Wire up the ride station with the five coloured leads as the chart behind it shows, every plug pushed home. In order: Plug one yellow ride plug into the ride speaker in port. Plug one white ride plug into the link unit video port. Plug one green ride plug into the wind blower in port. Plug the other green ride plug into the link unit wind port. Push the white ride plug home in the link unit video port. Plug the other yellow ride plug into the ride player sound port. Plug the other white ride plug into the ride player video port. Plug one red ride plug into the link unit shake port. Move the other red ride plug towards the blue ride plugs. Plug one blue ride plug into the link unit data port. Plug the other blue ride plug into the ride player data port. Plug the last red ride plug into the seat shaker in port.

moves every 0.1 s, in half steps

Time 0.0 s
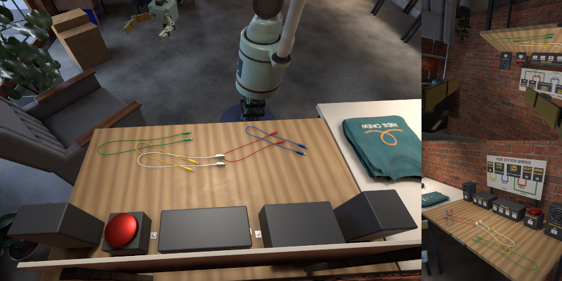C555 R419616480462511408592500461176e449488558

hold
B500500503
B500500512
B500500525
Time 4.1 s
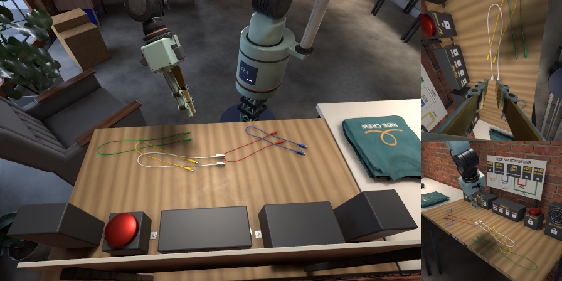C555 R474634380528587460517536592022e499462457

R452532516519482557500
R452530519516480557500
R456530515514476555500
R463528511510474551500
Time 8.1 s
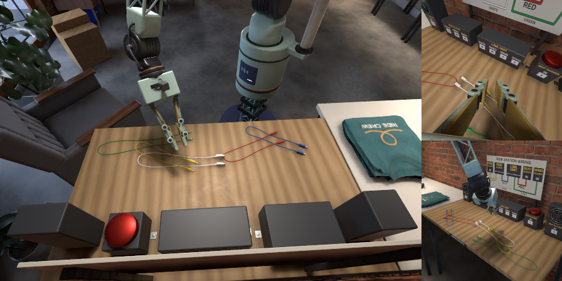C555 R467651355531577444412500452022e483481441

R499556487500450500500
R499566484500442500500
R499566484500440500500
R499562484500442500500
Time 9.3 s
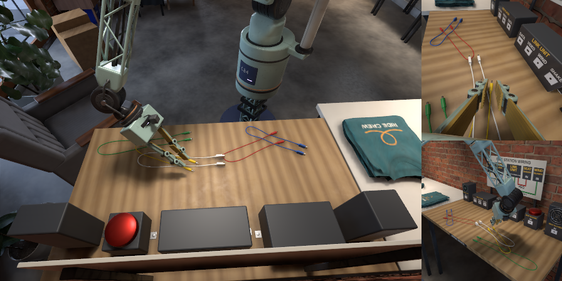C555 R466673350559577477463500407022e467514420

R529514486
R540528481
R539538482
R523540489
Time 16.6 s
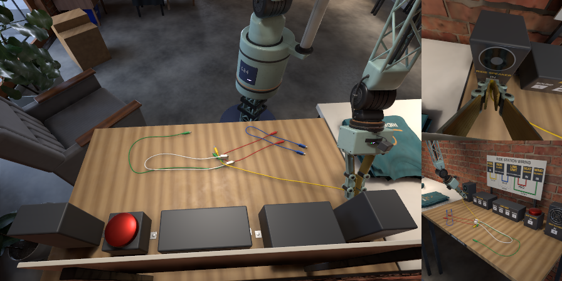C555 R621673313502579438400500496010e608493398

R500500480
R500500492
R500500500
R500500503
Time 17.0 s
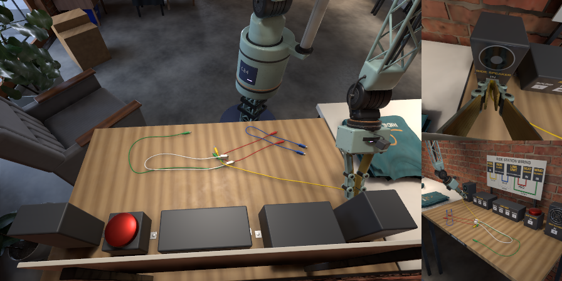C555 R621673314503576435400500495010e608494398

hold
hold
R500500500500500500514
R499500499
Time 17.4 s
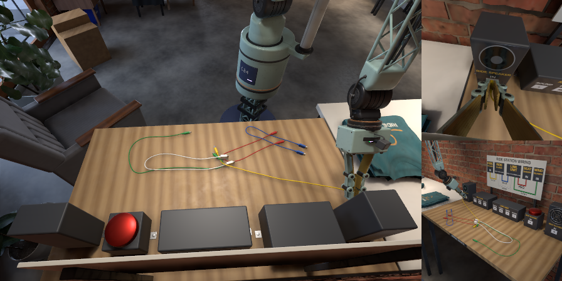C555 R621673314502577436400500496010e609494398

hold
hold
hold
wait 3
R500490503
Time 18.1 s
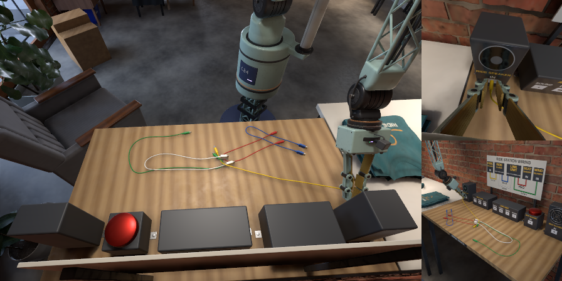C555 R621673313502577436400500496024e608494398

R497480511500498500500
R482462525499490499500
R467452535496482498497
R447456540493474498500
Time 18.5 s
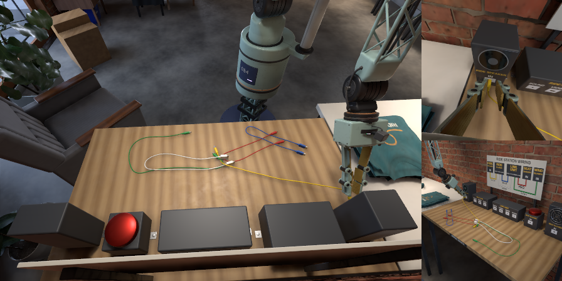C555 R617666318507576435401500489024e603488402

R437472538493468498500
R427486537493466496500
R424492534493466496500
R422500531493468496500
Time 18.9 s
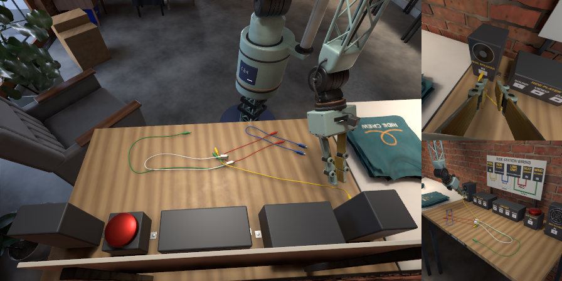C555 R603661326522572434405499467021e582484401

R420506527493468496500
R422508528494468494500
R422506528494470494500
R422506528496470496500
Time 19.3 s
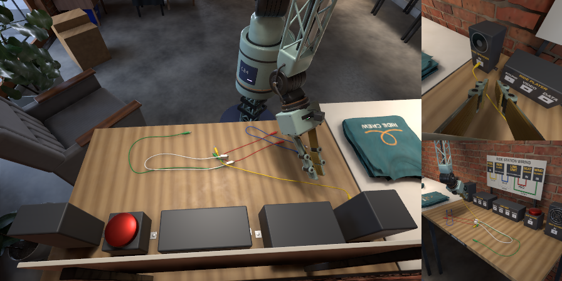C555 R587662331538568437415499448021e556487398

R420506527494468494500
R417506527494468494500
R416506528496468493500
R413508531496466493500
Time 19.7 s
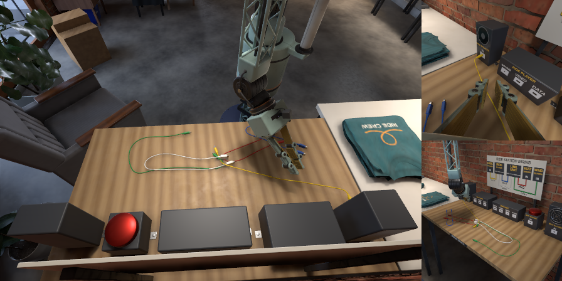C555 R570663337553564444428499431021e530492399

R407508531496464493500
R403506532495464491500
R403508535495462491500
R400510535496462490500
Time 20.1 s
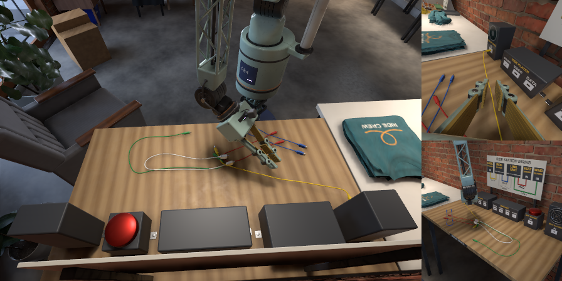C555 R551664344569559458448499414021e505500403

R396508536497460491500
R386508537496458490500
R380510540497456489500
R382518541499456490500
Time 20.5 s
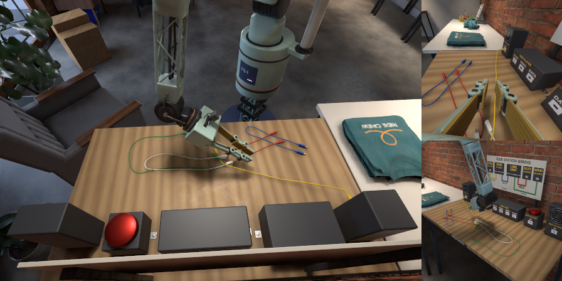C555 R527666352583552480476500403021e485513406

R390524539499458490500
R405530533499462490500
R424532525500468492500
R450526517500478494500
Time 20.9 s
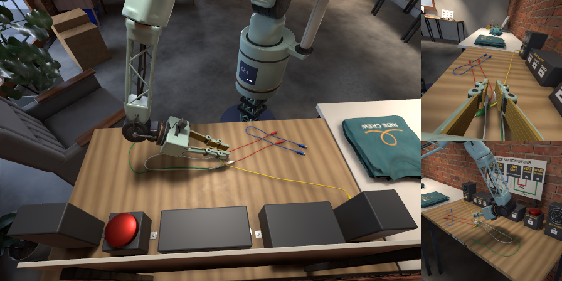C555 R506671360588547503503500400021e472531404

R473516509500488497500
R490508501
hold
hold
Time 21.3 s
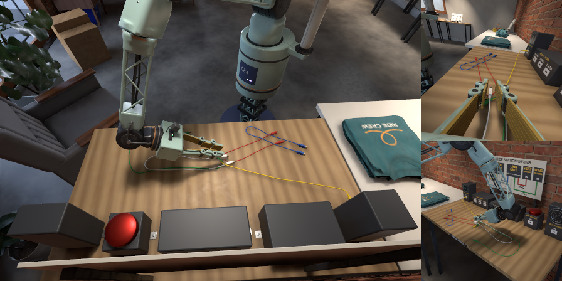C555 R502674361589545508509500400021e469537403

hold
hold
R504510499
R508520500500498500500
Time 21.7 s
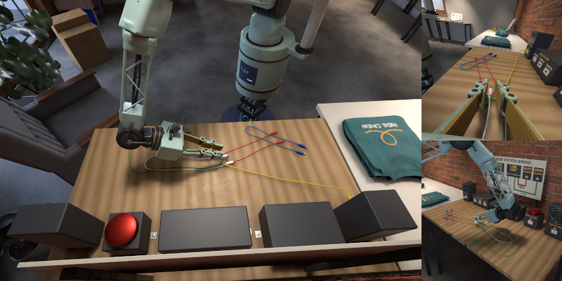C555 R503674361589546508509500400021e470537403

R508534500
R508540500
R504534502
R503522500
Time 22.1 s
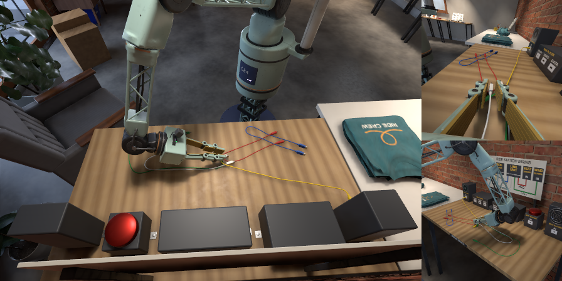C555 R504681361589545509510500400021e469543401

hold
hold
hold
R500500500500500500479
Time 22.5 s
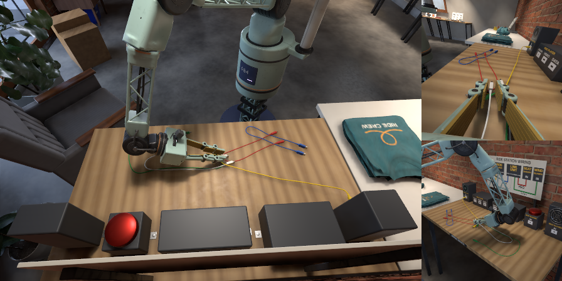C555 R504682361589545508510500400021e469543401

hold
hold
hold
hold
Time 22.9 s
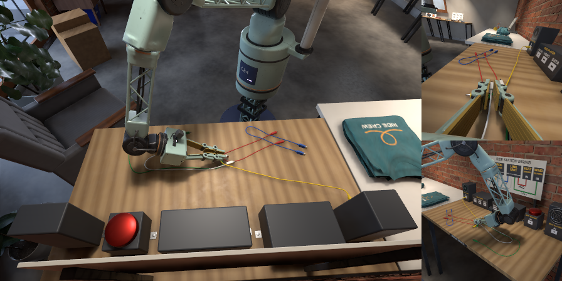C555 R504682361589545509510500400010e469543401

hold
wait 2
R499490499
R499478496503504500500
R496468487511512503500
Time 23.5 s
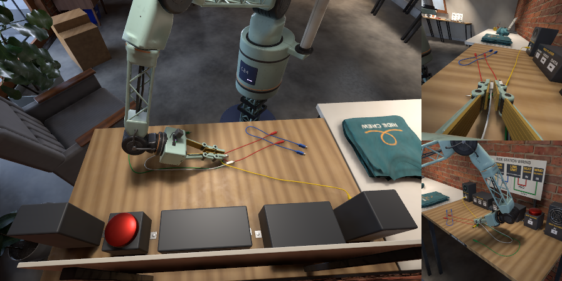C555 R504680360589545508509501400009e469542401

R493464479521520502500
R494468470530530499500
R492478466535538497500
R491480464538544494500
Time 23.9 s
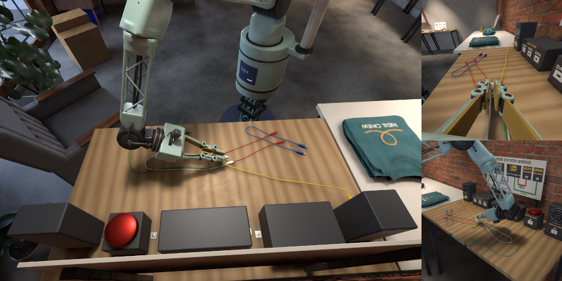C555 R503674355589545500489521403011e469536403

R489480463540546492500
R491480464538546491500
R489484463537546487500
R488486462534546484500
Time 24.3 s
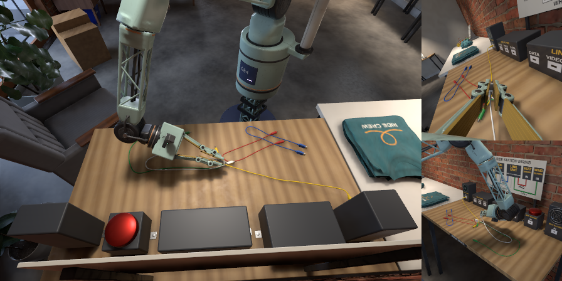C555 R501670347589542484462549422009e467534407

R490490460534546481500
R490492460533544479500
R488496459530546477500
R487496460527546474500
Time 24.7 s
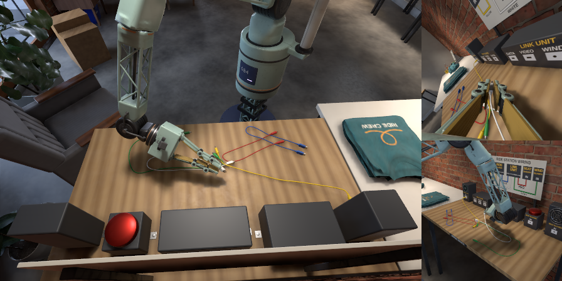C555 R499668338587536466451572451009e465534409

R487496457526548472500
R487496457526548469500
R488496459523548469500
R487496460521548466500
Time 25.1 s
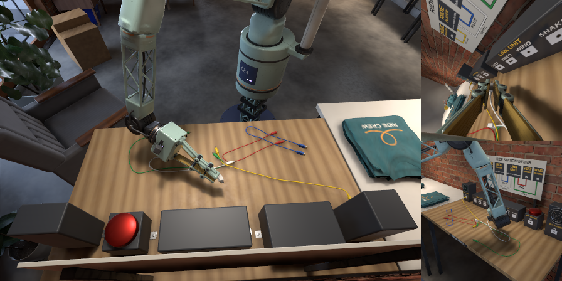C555 R496667329578527444457589483009e463535410

R488496459518546466500
R488502459516546465500
R490510457513546465500
R491530456509544466500
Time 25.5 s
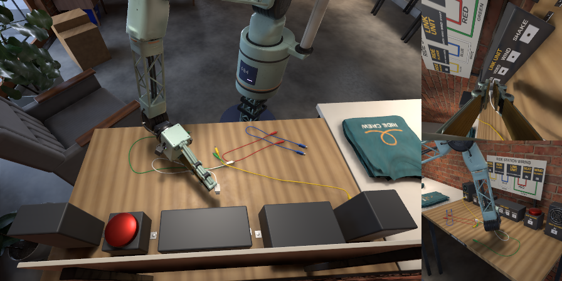C555 R494667321562518424479598506009e463538408

R492546457506540469500
R494546467503532477500
R498534480502522487500
R500518492502512493500
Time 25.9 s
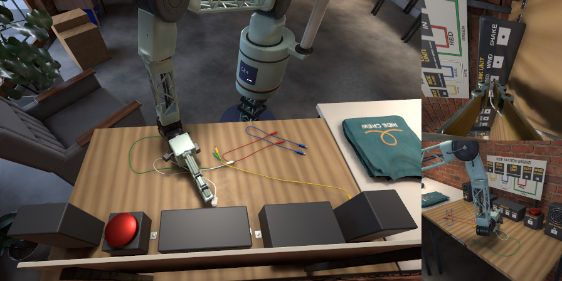C555 R492675314547512412498599512009e465549401

hold
hold
hold
R499500499500494500500
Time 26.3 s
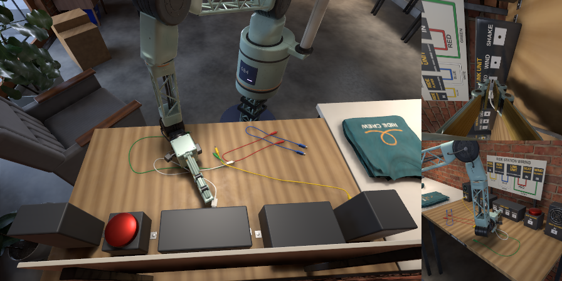C555 R492676313545512411500599513009e466550401

R497500497500488500500
R493500496500480497500
R490500496500474497500
R490502496500478497500
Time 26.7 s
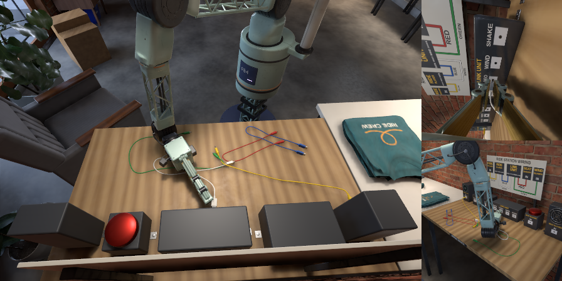C555 R491676312556511418500599513009e463552402

R494502497501484499500
R499500499500494500500
hold
hold
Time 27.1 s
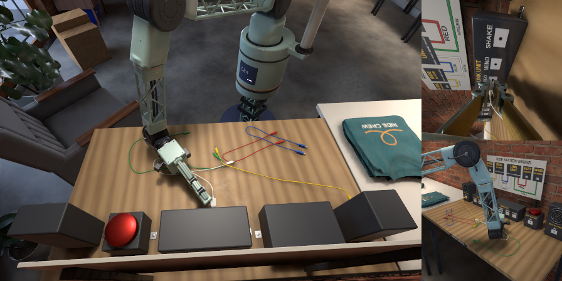C555 R490676312562511423499599513009e461554403

R504504490
R507506482499500499500
R506508472494500500500
R503504469492502500500
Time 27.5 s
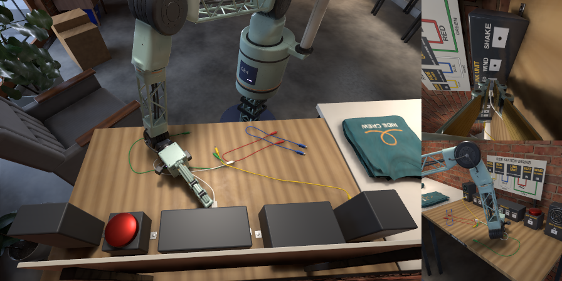C555 R491677309563509423499599511010e462557401

R501502469
R502502462497506500500
R505500468
hold
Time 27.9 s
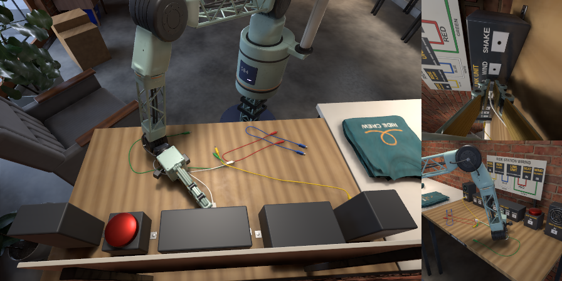C555 R491678307564507423500600509010e462560400

hold
hold
R508498473
R509498469
R508498468
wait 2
R509498463
